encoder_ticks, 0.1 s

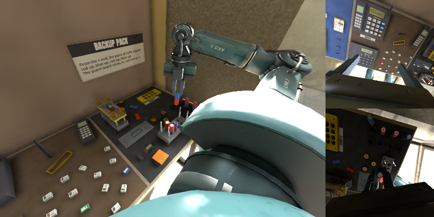R joints 74 100 -58 117 -80 103 -92, 302 -461 161, 1 0 -100, -93 -36 -1, 17. L joints 126 25 -103 82 -58 97 -124, 467 105 283, 0 0 -100, 0 -100 0, 110. Torso joints 262. Base. Head -53 39. Camera 81 -68 438, 47 -62 -63, -80 -61 0
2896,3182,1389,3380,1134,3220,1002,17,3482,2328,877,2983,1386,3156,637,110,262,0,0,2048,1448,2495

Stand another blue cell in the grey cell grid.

2884,3179,1385,3485,1154,3192,966,9,3482,2328,877,2983,1386,3156,637,110,262,0,0,2048,1448,2495
